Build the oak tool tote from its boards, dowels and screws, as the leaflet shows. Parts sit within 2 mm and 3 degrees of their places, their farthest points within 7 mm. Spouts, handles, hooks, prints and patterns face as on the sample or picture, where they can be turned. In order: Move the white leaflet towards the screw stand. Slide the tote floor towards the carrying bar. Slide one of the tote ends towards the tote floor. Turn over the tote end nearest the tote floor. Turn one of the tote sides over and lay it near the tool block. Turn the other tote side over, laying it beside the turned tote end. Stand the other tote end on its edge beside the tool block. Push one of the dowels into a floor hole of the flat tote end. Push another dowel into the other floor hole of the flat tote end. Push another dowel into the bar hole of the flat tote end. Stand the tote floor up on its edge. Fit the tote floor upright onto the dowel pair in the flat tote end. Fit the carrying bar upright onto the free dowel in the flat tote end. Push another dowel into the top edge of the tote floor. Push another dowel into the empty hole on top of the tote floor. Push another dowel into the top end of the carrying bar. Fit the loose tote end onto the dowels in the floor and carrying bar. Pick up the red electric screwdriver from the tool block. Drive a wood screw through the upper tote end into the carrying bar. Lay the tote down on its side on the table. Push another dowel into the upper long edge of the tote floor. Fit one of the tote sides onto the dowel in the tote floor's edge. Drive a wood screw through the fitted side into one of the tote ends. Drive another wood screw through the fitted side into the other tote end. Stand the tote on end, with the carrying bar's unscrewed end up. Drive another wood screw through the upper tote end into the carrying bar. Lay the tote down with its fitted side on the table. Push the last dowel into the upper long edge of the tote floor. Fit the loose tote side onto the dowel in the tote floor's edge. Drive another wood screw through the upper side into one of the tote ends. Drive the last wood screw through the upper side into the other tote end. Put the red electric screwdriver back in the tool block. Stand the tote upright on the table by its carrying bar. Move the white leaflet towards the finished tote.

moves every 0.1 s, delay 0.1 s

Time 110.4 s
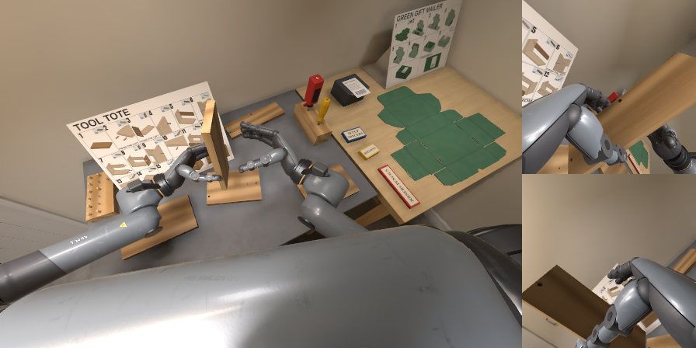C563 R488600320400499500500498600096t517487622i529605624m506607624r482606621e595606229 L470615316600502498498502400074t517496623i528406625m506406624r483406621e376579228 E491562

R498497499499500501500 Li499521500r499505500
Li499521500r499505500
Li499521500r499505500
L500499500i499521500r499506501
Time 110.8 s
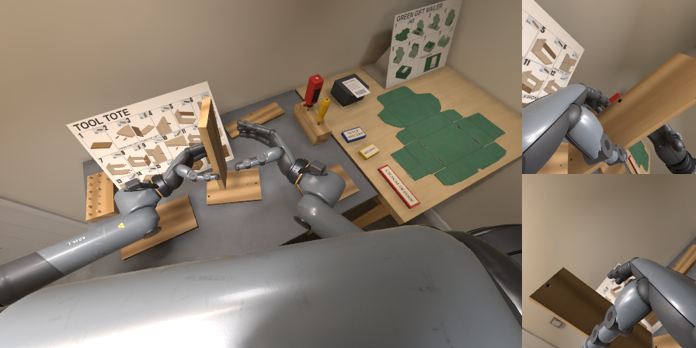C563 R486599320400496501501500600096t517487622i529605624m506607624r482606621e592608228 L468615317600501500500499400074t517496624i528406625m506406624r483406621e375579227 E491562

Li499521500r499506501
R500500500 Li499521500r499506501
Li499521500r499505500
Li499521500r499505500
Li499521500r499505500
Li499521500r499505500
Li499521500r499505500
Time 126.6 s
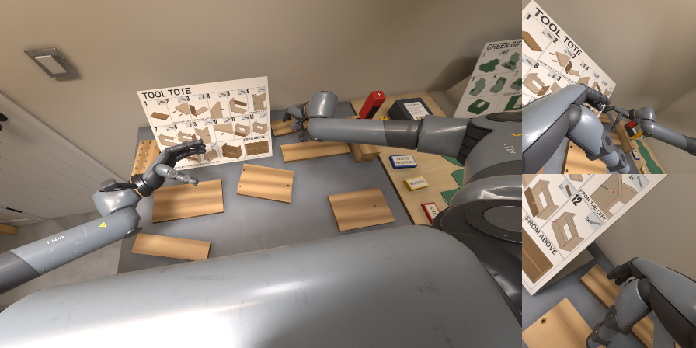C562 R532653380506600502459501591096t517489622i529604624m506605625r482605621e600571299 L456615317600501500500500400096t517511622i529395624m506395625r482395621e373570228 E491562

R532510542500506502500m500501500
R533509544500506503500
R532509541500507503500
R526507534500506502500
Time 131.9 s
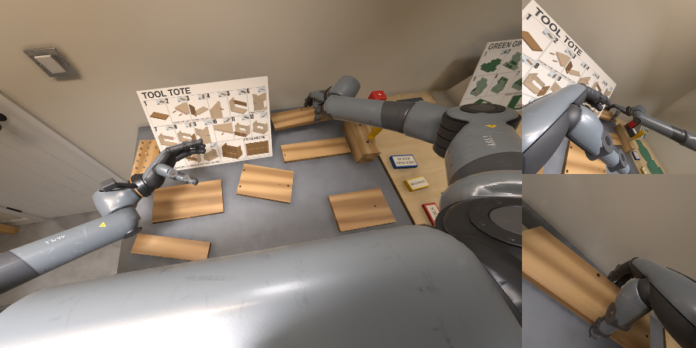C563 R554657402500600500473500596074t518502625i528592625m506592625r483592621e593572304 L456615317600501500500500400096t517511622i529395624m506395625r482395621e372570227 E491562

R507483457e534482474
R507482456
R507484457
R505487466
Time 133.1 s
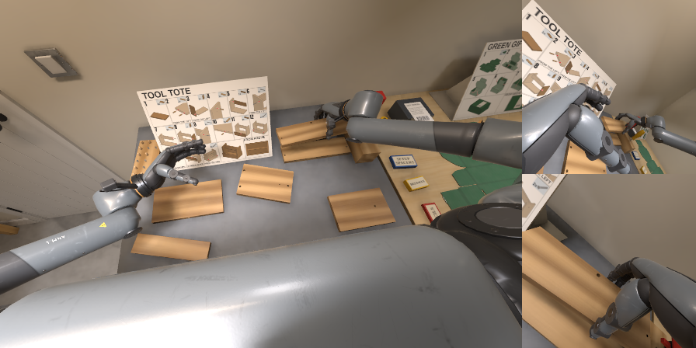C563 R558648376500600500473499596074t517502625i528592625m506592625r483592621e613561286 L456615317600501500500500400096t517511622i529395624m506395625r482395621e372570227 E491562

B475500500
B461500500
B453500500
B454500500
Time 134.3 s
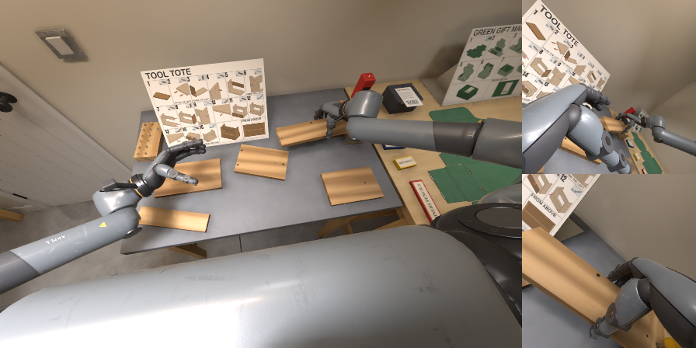C563 R558648376500600500473500596074t517501625i528592625m506592624r483592621e613561285 L456615317600501500500500400096t517511622i529395624m506395625r482395621e372570227 E491562

hold
hold
hold
R498498499500500501500 L500499501
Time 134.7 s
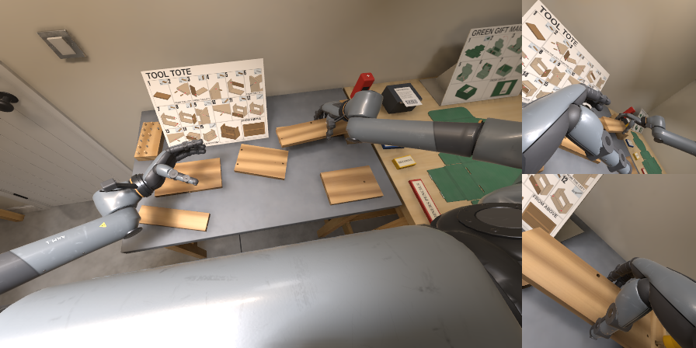C563 R558648376500600500473500596074t517501625i528592625m506592624r483592621e613561285 L456615317600501500500500400096t517511622i529395624m506395625r482395621e372570227 E491562

R491494494499500505500 L499492506500498500500
R482490491498501510500 L498484514500496500500
R474488490497501515500 L497478523499494500500
R468487489496501518500 L497475529499493499500
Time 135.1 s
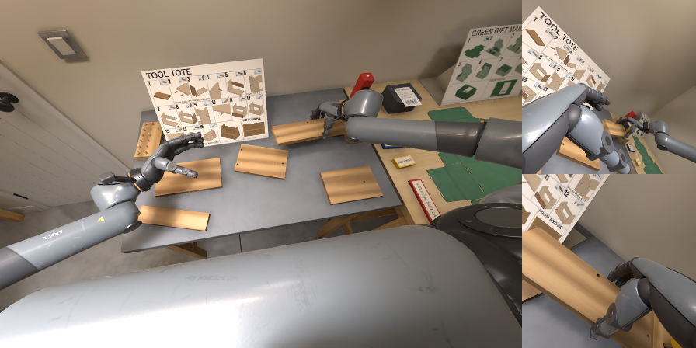C562 R552645374490599499474499597074t516501625i528592625m506592624r483592621e613560286 L455611322600501504504500400096t517511622i529395624m506395625r482395621e372570228 E491562

R466486488495501519500 L497474531499493499500
R466486487495501519500 L498475529499493500500
R466487486496501519500 L498479523499494500500
R466487486496501519500 L498484515499495500500
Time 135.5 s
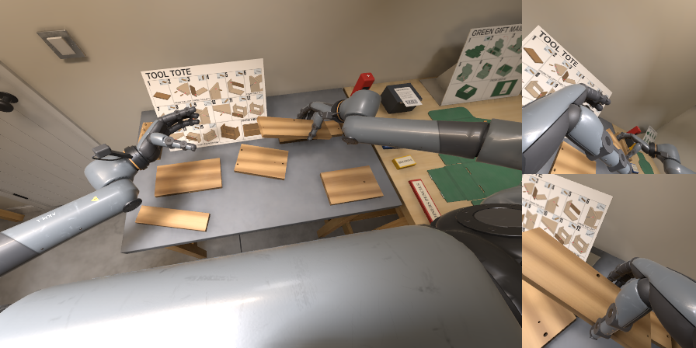C563 R537640368463593492475498597074t516501625i528592625m506592624r483592621e614560284 L454600335599500513513498401096t517511622i529395624m506395625r482395621e373572229 E491562

R466486486496501519500 L499491508
R466486487496501518500
R466487487496501518500
R465487487496501519500
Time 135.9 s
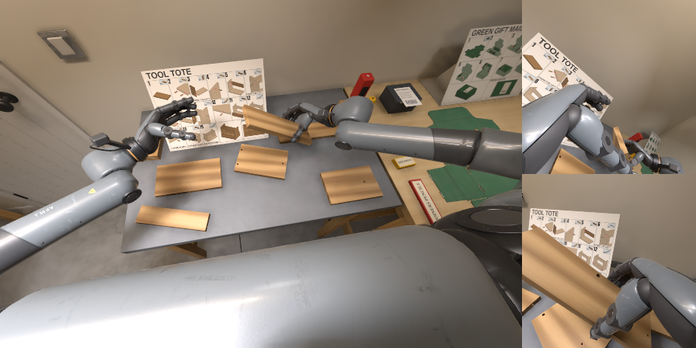C563 R521634363440579488478497597074t516501625i528592625m506592624r483592621e614564283 L454597338599501516516497401096t517511622i529395624m506395625r482395621e373574230 E491562

R466488486495501519500
R465488486495501519500
R465488486496501519500
R464489486496501519500
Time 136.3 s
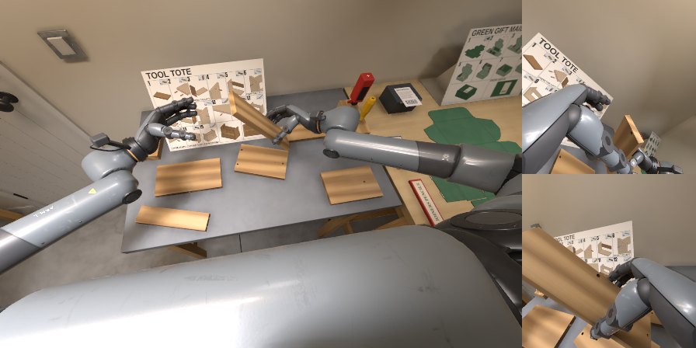C563 R506628357420558485480498598074t516501625i528592625m506592624r483592621e612573281 L454597338599501516516497401096t517511622i529395624m506395625r482395621e373574229 E491562

R465488486496501519500t503532500i499481500r499494501
R465488486496501519500
R465488486496501519500
R465489486496501518500t504532500r499495500
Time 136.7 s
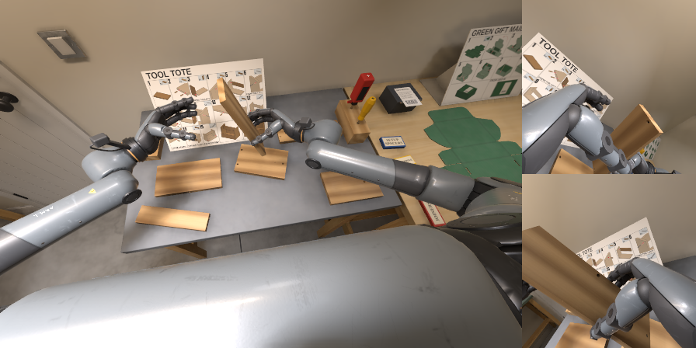C563 R490622351407533483481498598074t516501625i528592625m506592624r483592621e606588277 L454597338599501516516497401096t517511622i529395624m506395625r482395621e373574229 E491562

R465489487496501518500r499495500
R466490487496501517500r499495500
R472491489496501514500i499480500m500491499r499495500
R479493491498501511500i499480500r499495500
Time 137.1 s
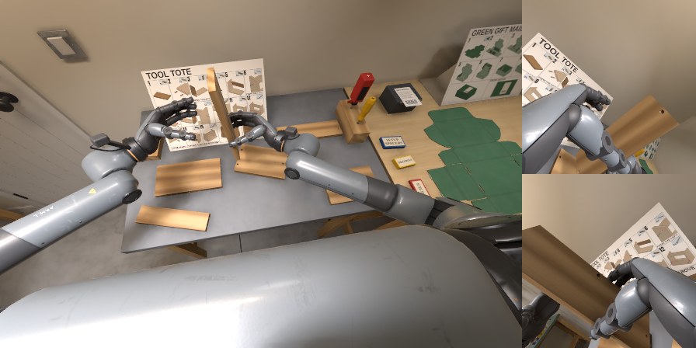C563 R475617345402507483483500599074t517501625i528592625m506592625r483592621e595602272 L454597338599501516516497401096t517511622i529395624m506395625r482395621e373574229 E491562

R489496495499501506500i499480500r499495500
Ri499481500r499495500
Ri499481500r499495500
Ri499480500r499495500
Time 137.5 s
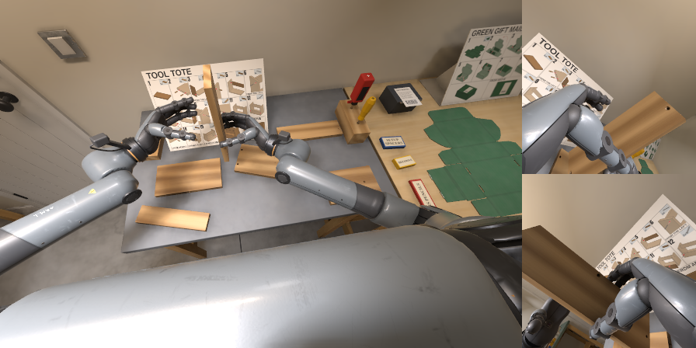C562 R471615344401500484484500599074t517501625i528592625m506592624r483591621e590608270 L454597338599501516516497401096t517511622i529395624m506395625r482395621e374574229 E491562

Ri499480500r499495500 L502499500
Ri499480500r499495500 L512499503
Ri499480500r499495500 L524500507501500500500
Ri499480500r499495500 L527500508
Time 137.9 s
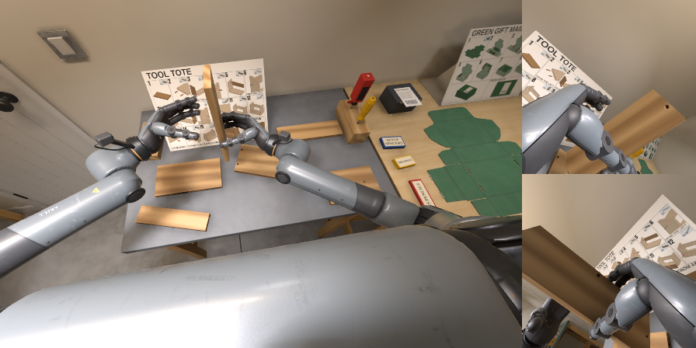C562 R471615344401500484484500599074t517501625i528592625m506592624r483591621e590608270 L458597339599500516516497401096t517511622i529395624m506395625r482395621e374576230 E491562

Ri499481500r499495500 L525500506
Ri499481500r499495500 L520499504500501500500
Ri499480500r499495500 L516500502
Ri499480500r499495500 L508500501
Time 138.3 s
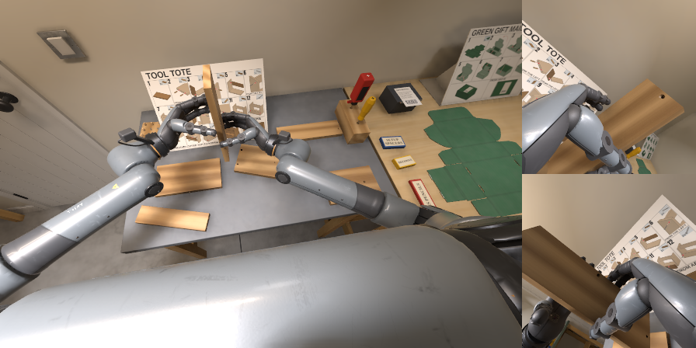C563 R471615344401500484484500599074t517501625i528592625m506592624r483591621e589608270 L467597341599500515515498401096t517511622i529395624m506395625r482395621e380587232 E491562

Ri499480500r499495500
Ri499480500r499495500
Ri499480500r499495500
Ri499480500r499495500 L501500499t500498501i499505501m500503500r500503500
Ri499480500r499495500 Lt500493501i499511501m500508500r501508500
Ri499480500r499495500 Lt500488501i499513500m500512500r501512500
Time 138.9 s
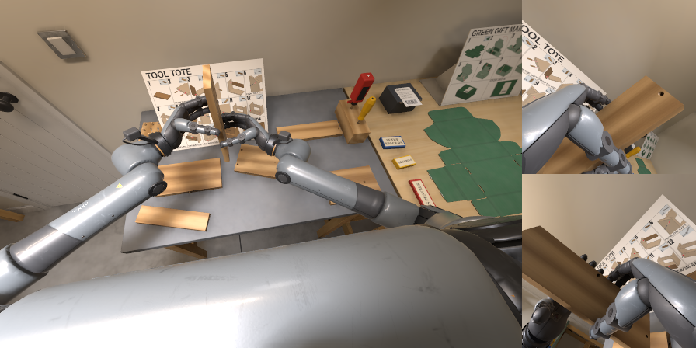C563 R471615344401500484484500599074t517501625i528592625m506592624r483591621e590608270 L469597341599500515515498401096t517511622i529397624m506396625r482396621e381589233 E491562

Ri499481500m500492500r499495501 Lt500488501i500505500m500512500r501512500
Ri499481500r499494501 Li500496500m500512500r501506500
Ri499482500r499495500 Lt500500501i500505501m500501500r500501500
Ri499482500r499495500 Lt500488502i499514501m500505500r500504501
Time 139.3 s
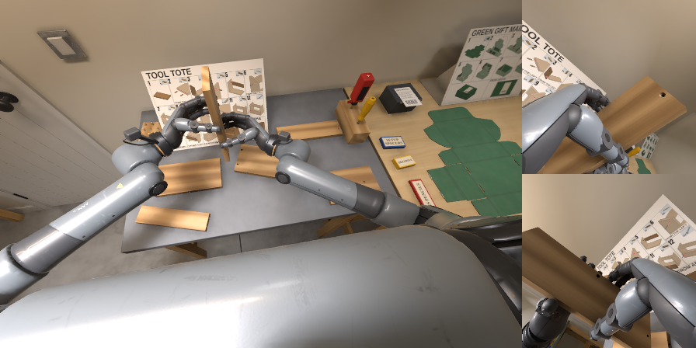C563 R471615344401500484484500599074t516500625i528591626m506591624r483591621e590607270 L469597342599500515515498401078t517500625i528404625m506406625r483406621e381590233 E491562

Ri499482500r499495500 Lt501471502i498522500m500509500r500506501
Ri499482500r499495500 L500500499t501465500i498521499m500510499
Rt505533500i499482500r499495500 Lt502466500m500510499r500505500
Ri499482500r499495500
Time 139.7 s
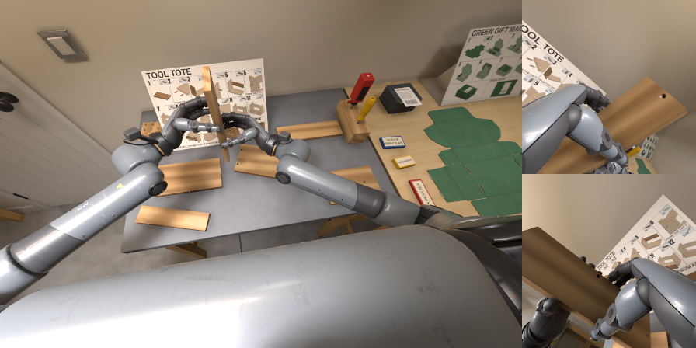C563 R471615344401500484484499599074t515500625i528591626m506592625r483591621e590607270 L469597342599500515515498401076t516500625i528408625m506407625r483406621e381589233 E491562

Ri499481500r499495500 Li498522500
Ri499481500r499495500 Lt502470500m500512500r500506500
R500500500t504525502i499486501m500494500r499496500
Rt501508501i500495500m500498500r500499500
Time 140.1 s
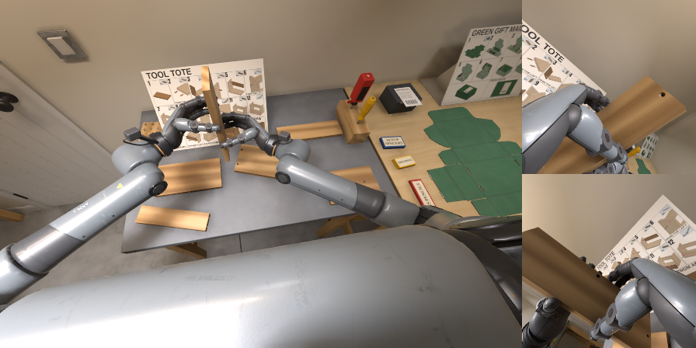C563 R471615344401500484484500599075t516500625i528591626m506592625r483591621e590608270 L469597342599500515516498401075t516498626i528407625m506406625r483406621e381590233 E491562

Rt500499500i500501500m500501500r500501500
Ri500502500m500502500r500502500
Rt501500500i500502500m500502500r500502500
Rt501500500i500503500m500503500r500503500
Rt501496499i501507500m500507500r499507500
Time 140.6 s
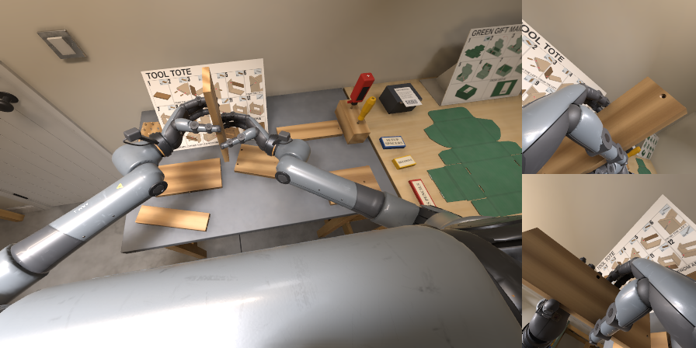C563 R471615344401500484484500599080t516496624i528593626m506593625r483593621e590608270 L469597342599500515515498401075t516499625i528408625m506407625r483406621e381589233 E491562

Rt501493498i501509499m500511500r499509500
Rt501492498i501507499r499508500
Rr500506500
Rt500499500r500503500
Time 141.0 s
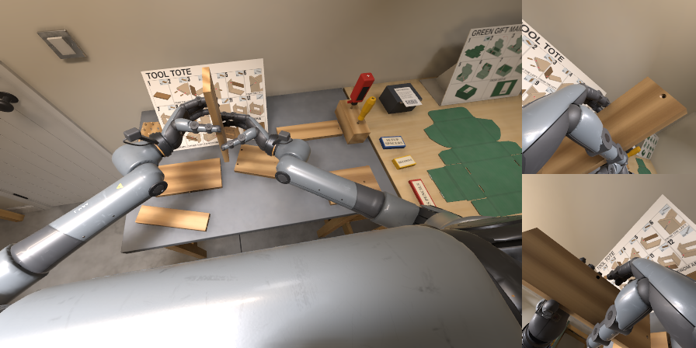C563 R471615344401500484484500599096t517489622i529602625m506604625r482603621e590608270 L469597341599500515515498401075t516499625i528408625m506407625r483406621e381589233 E491562

Ri500502499
hold
hold
R513499502 Lt504468500m500510499r500507500
R526498504
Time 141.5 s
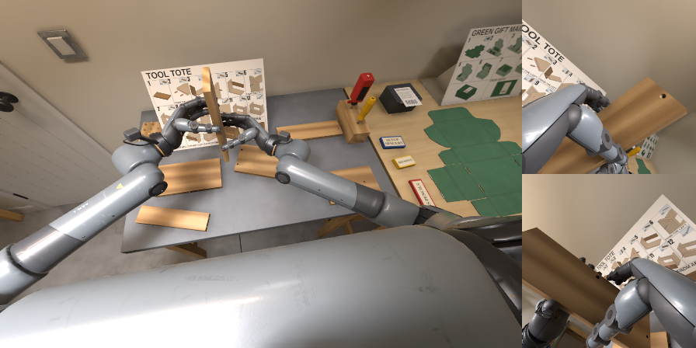C563 R471615344401500484484500599096t517489623i528600625m506605625r482605621e590608270 L469597342599500515515498401075t516499625i528408625m506407625r483406621e381589233 E491562

R535493506
R539486506
R537475506
R532467505e527467500 L501500499500500501500
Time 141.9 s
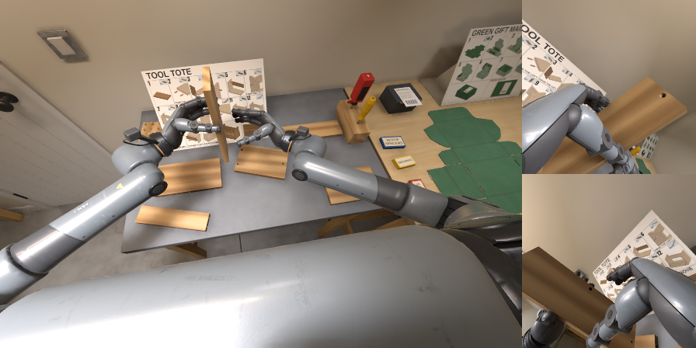C563 R484612346401500484484500599096t517489623i528600625m506605625r482605621e601597272 L469597341599500515515498401075t517499625i528408625m506407625r483407621e381589233 E491562

R529463504e524466499 L505506495499500505500
R528463504e523462499 L510513491498500510500
R528464504e521460499 L516519487498500515500
R527467503e518461498 L520523485497500518500
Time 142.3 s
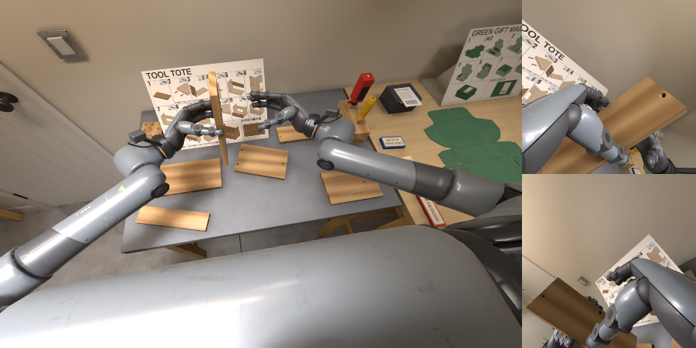C563 R498598348401500484484500599096t517489623i528600625m506605625r482605621e613582272 L471601340598508515516498401075t517499625i528408625m506407625r483407621e383592231 E491562

R522473503e513466499 L520524485497499518500
R516480502e509474498 L520524485497500518500t501468500
R508489501e504486499 L520525485497500519500
Re501496500 L520524485497500519500
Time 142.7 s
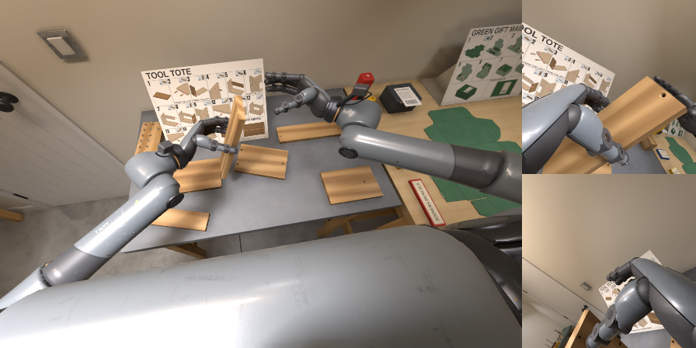C562 R507586350401500484484500599096t517489623i528600625m506605625r482605621e618567271 L479611334593534515517498401075t517499625i528408625m506407625r483407621e391601226 E491562

L520524485497500519500
L521525485497500519500
L522525485497500519500
L521525485496500519500
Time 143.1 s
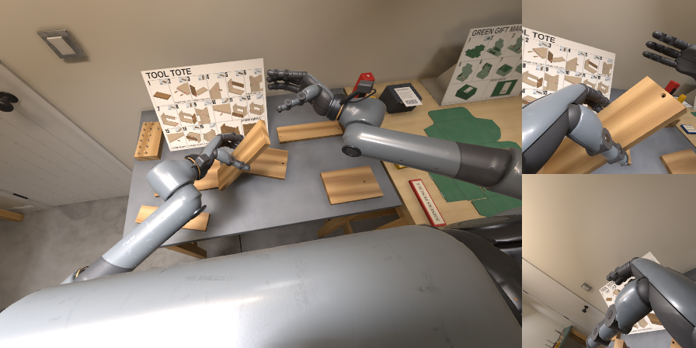C563 R508585350401500484484500599096t517489623i528600625m506605625r482605621e619566271 L487623328579559514518499402075t517499625i528408625m506407625r483407621e400609225 E491562

L521524485497500518500e517510511
R500500500 L521524485497501518500e518510512
L521525486497501519500e522511513
L521525486497500519500e524511514
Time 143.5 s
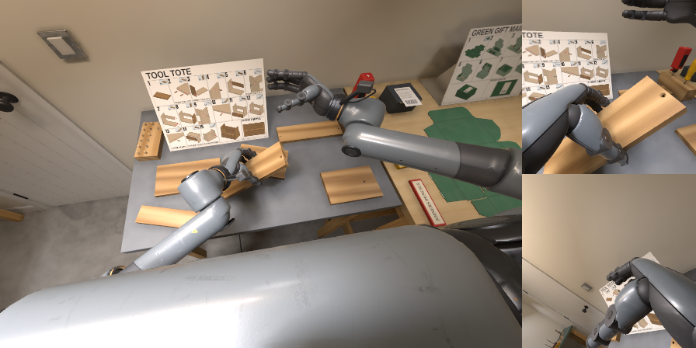C563 R508585350401500484484500599096t517489623i528600625m506605625r482605621e619566271 L495635321560579511519500402075t517499625i528408625m506407625r483407621e408614228 E491562

L522525485497500519500
L522525485497500519500
L522525486497500519500
L521525486497500519500
